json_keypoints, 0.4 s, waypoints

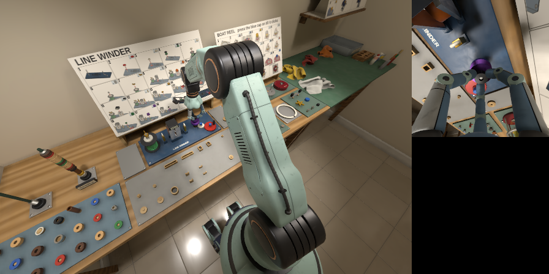R 561 -84 85, -1 0 -100, 55 -84 -1, 20, tips 0 -17 146, 17 10 146, -16 10 146. Base. Camera 37 171 669, 50 -32 -80, -53 -85 0
{"arm": {"points": [561.2, -84.5, 204.8, 549.5, -67.3, 84.9, 571.7, -101.1, 84.7], "thumb": [0.0, -16.7, 146.2], "index": [16.7, 9.8, 145.8], "middle": [-16.0, 9.7, 145.6]}, "base": [0.0, 0.0, 0.000]}

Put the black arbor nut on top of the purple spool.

{"arm": {"points": [562.9, -84.4, 203.7, 567.1, -71.2, 83.8, 558.2, -95.8, 83.6], "thumb": [0.0, -8.4, 142.5], "index": [6.3, 4.6, 141.0], "middle": [-6.3, 4.5, 140.8]}, "base": [-0.1, 0.3, 0.000]}
